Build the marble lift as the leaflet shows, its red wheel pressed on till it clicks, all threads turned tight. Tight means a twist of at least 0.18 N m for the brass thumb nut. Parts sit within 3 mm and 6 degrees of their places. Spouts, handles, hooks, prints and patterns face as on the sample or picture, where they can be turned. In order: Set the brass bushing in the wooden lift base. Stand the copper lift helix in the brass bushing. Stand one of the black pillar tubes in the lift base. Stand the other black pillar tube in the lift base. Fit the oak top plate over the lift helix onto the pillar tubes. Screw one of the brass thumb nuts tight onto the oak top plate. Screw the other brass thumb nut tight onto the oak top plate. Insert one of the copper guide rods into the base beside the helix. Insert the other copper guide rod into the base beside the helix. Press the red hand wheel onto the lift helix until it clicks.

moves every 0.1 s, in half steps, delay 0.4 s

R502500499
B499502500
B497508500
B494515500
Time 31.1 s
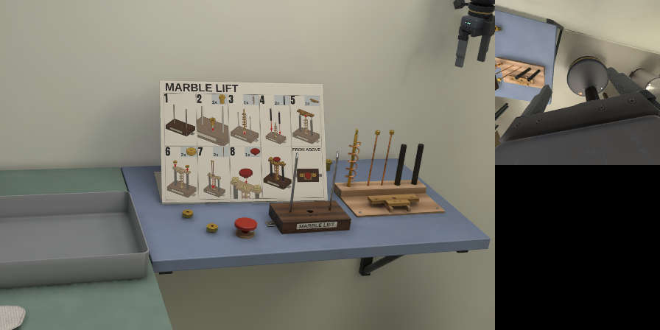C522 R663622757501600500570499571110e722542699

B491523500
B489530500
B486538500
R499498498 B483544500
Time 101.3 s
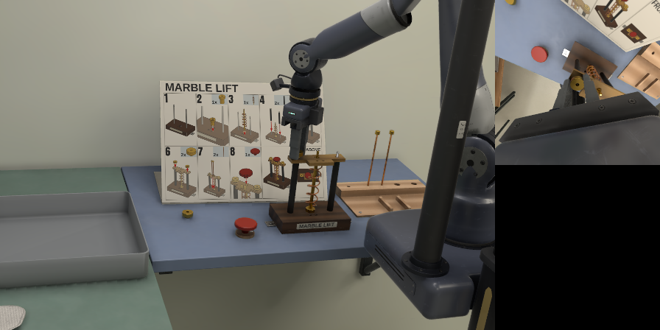C522 R540658650501600501554499584024e597545617

R503498501500616500500
R503498501501618502500
R503498501500622500500
R503498501500620500500
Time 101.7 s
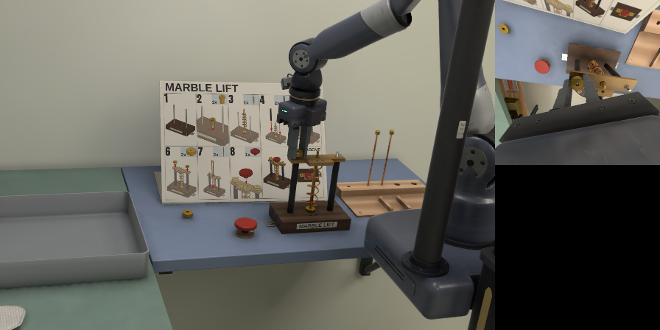C522 R540658650501600500591499541024e597545617

R503498501500620500500
R503498501500616500500
R503498501502586499500
R503498501502556499500
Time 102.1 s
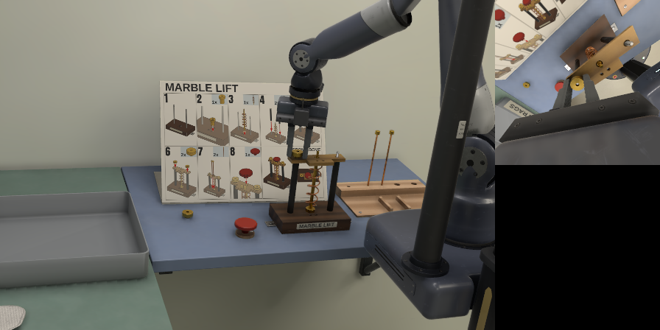C522 R540658650501600500594499466024e597545617

R503498501500542500500
R503498501500540500500
R503498501500540500500
R503498501500544500500
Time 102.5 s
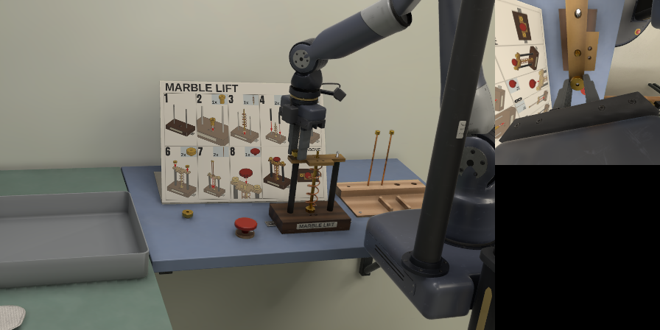C522 R540658650501600501544500410024e597545617

R503498501500572500500
R503498501500594500510
R503498501500568500500
R503498501500520500500
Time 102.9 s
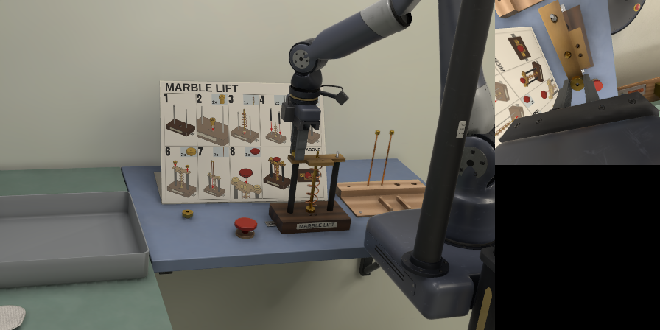C522 R540658650501600500518500402024e597545617

R502500499500456500500
R502500499500406500500
R502500499500384500500
R503498501500378500500
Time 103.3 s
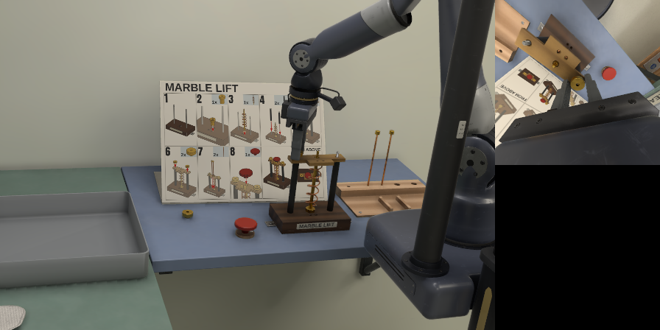C522 R540658650501600500468500405034e597545617

R503498501500380500500
R503498501500380500500
R502500499500378500500
R502500499500380500500
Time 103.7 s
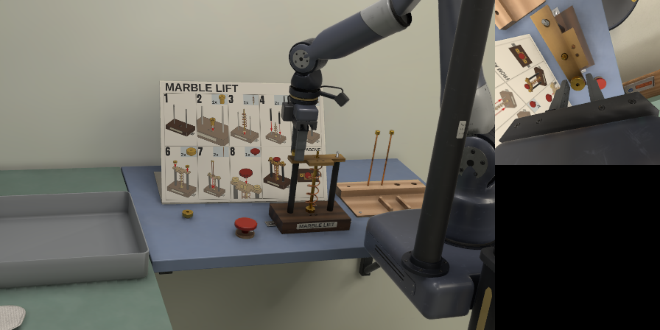C522 R540658650501600500535500406034e596545617

R502498499500380500500
R503498501500378500500
R503498501500380500500
R503500501500380500500
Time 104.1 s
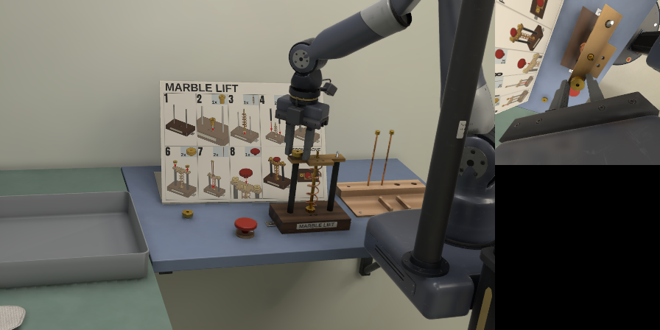C522 R540658650501600501595499469034e596545617

R502500499500380500500
R502500499499378498500
R502498499499380498500
R501498502500380500500
